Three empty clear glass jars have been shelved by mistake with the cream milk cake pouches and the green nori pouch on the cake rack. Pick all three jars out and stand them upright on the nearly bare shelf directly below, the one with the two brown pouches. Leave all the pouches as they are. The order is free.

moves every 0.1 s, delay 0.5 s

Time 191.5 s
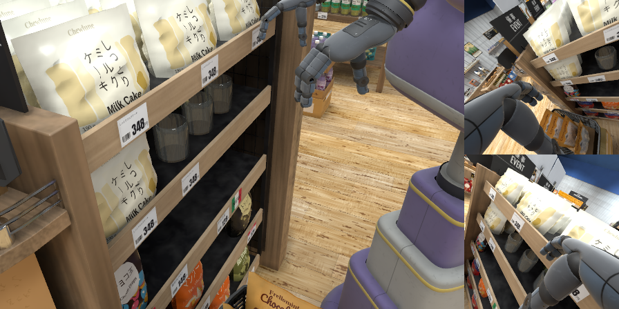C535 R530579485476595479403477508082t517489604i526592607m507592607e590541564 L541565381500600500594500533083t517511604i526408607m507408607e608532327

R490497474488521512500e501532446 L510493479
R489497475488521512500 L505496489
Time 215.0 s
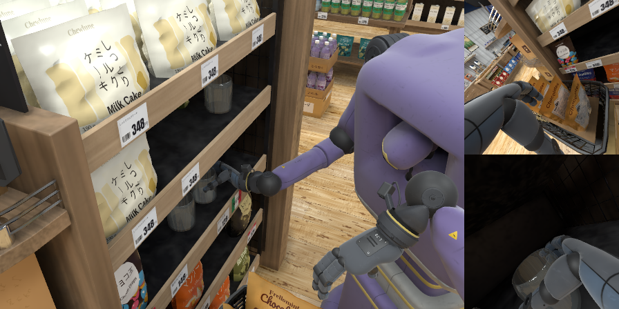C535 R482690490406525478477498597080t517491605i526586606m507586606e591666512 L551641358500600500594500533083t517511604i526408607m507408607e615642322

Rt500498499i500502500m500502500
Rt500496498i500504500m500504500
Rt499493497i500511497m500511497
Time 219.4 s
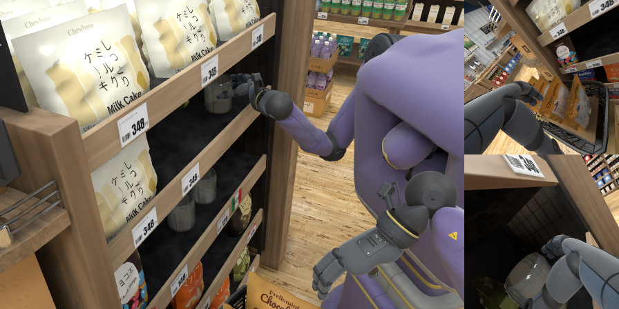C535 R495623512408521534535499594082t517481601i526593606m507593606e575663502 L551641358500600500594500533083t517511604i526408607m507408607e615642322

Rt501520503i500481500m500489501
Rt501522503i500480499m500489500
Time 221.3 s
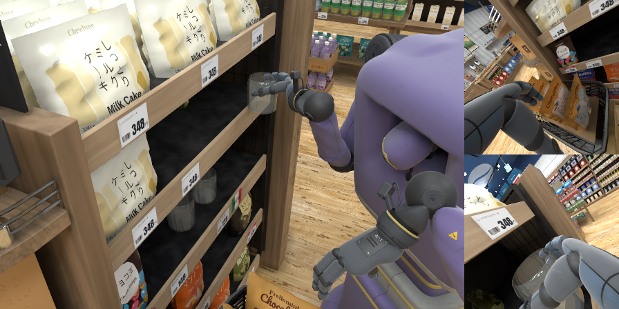C535 R526619497410521538539499592078t516489604i526583606m507584606e595669494 L551641358500600500594500533083t517511604i526408607m507408607e615642322

R503550508500484500500
R501546508500486500500
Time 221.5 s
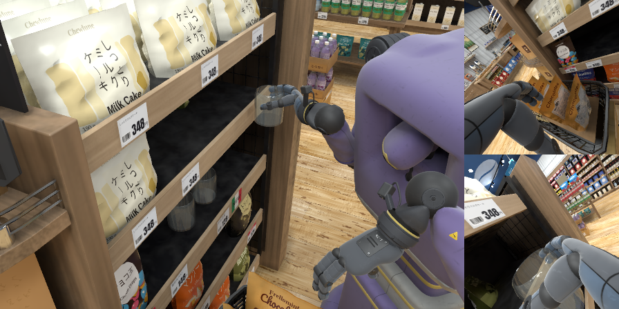C535 R528630498406520529529499596078t516489604i526583606m507584606e608668506 L551641358500600500594500533083t517511604i526408607m507408607e615642322

R498539508500488500500
R492535509500488500500e518494498
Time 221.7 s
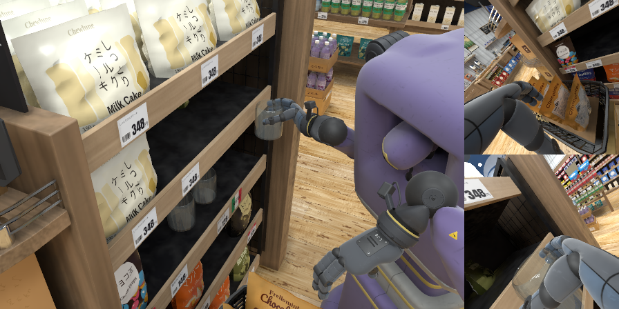C535 R529642499403520516516498599078t516489604i526583606m507584606e619664517 L551641358500600500594500533083t517511604i526408607m507408607e615642322

R479531513500489500500e525506469
R469525517500491500500t501527505e510513465
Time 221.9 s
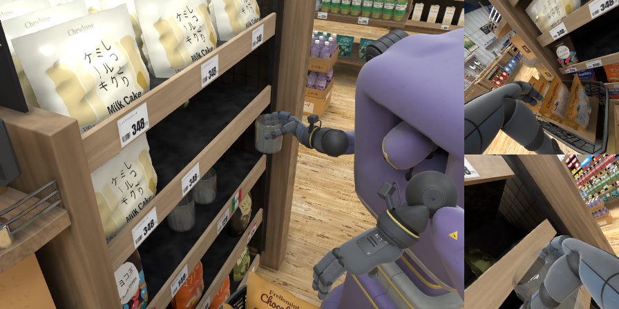C535 R529654501402520503503498600078t516489604i526583606m507584606e625659527 L551641358500600500594500533083t517511604i526408607m507408607e615642322

R461513519500493500500e489514479
R457505520500493500500e475513491
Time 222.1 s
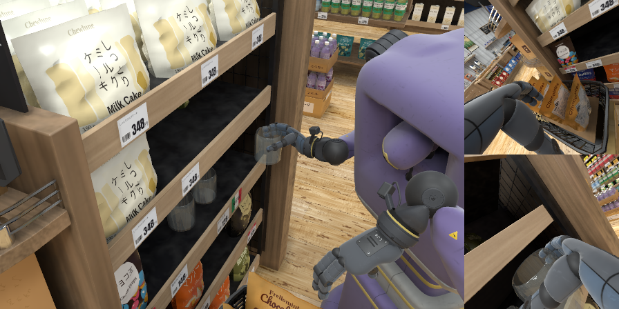C535 R529664502402520493493498600078t516489604i526583606m507584606e627655533 L551641358500600500594500533083t517511604i526408607m507408607e615642322

R456500519500493500500e470513493
R459501517500494500500t502529506i500476498e469512492
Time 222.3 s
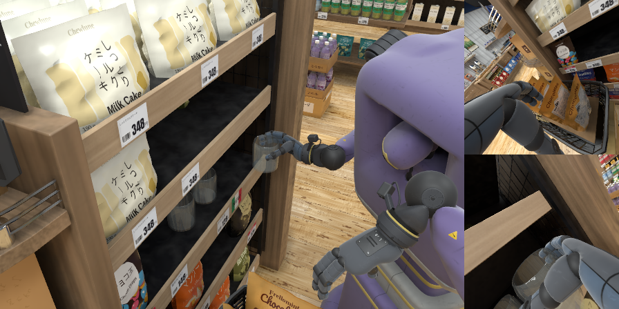C535 R526673504403521484483498599078t516489604i526583606m507583606e632656527 L551641358500600500594500533083t517511604i526408607m507408607e615642322

R467508514500496500500e472510490
R477513510501498500500
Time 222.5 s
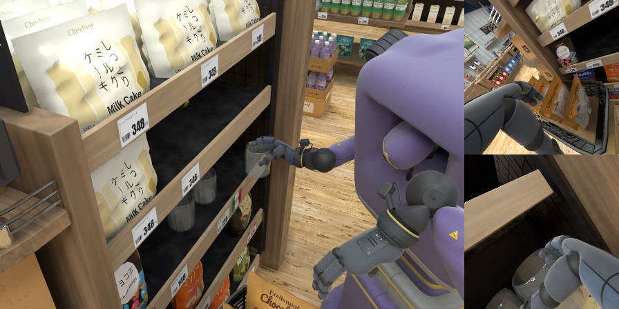C535 R519678508405521478477499597081t516487603i526584606m507584606e630659522 L551641358500600500594500533083t517511604i526408607m507408607e615642322

R489515504
R497514501
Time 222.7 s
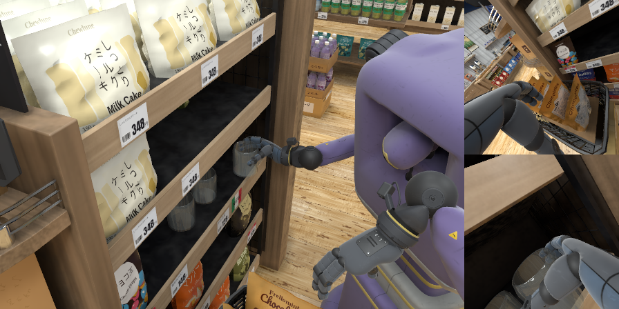C535 R509679512406521472472499596082t516486603i526584606m507584606e624662521 L551641358500600500594500533083t517511604i526408607m507408607e615642322

R500512501e497506478
R501509501e498507475
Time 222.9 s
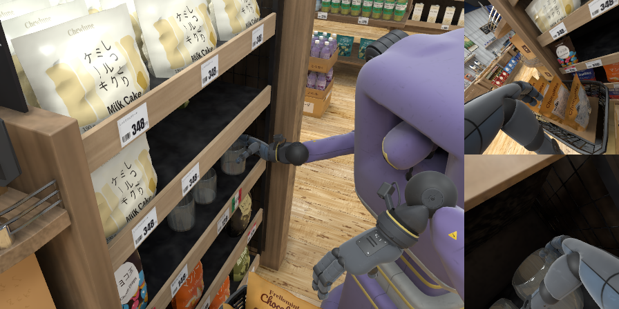C535 R500681516407521468467499595082t517486603i526584606m507584606e618664519 L551641358500600500594500533083t517511604i526408607m507408607e615642322

R501505499
hold
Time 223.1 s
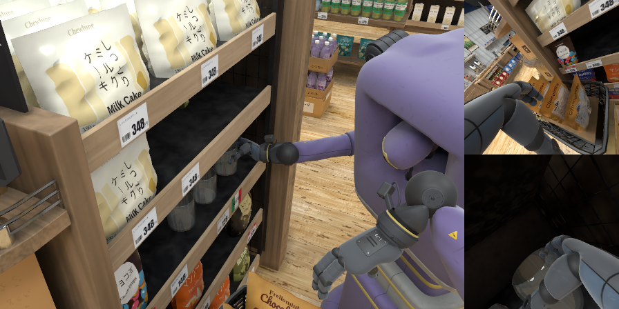C535 R496684517408521467466499594082t517486603i526584606m507584606e615665517 L551641358500600500594500533083t517511604i526408607m507408607e615642322

hold
hold
